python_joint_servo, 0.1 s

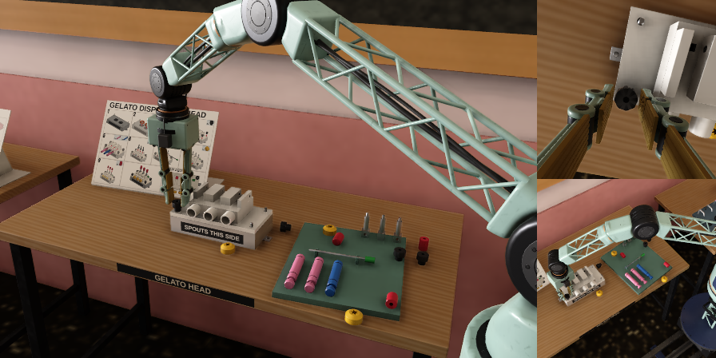R joints 28 63 59 0 58 59, 935 -476 110, 0 0 -100, -100 -5 0, 36. Torso joints 229. Base. Camera 206 712 765, 32 -86 -40, -93 -36 2
arm.servo_j([0.483, 1.103, 1.027, -0.004, 1.011, 1.037])
arm.gripper.move(0.036)
torso.move(0.229)
base.move(0.000, 0.000, 0.000)

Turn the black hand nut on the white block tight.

arm.servo_j([0.483, 1.102, 1.029, -0.003, 1.009, 0.679])
